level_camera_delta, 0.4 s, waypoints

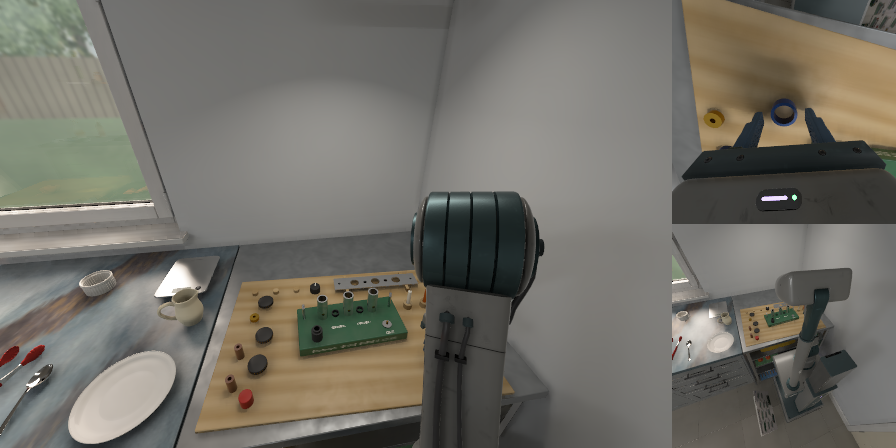R 268 596 428, 0 100 1, -91 0 -41, 60. Base. Camera 1539, 0 48 88, 100 0 0

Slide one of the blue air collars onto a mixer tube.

R499516500500501500460
